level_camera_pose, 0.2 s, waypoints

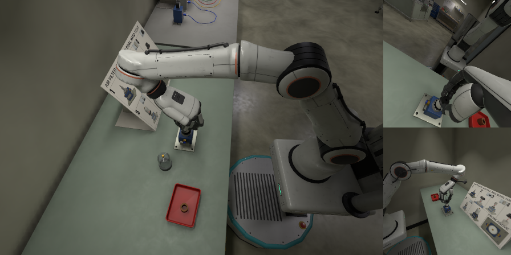R -14 593 391, 1 100 1, 97 -1 -25, 17, tips 16 47 176, 33 83 177, 9 87 178, -14 61 80, -31 60 72. Base. Camera 722, 1 85 53, 100 -1 0
R497648348501600501597499475017t500500500i500500500m500500500r500500500l500500500 B500500500

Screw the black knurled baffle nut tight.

R496648347501600500594499466002t510521494i499494498m499488495l501500501
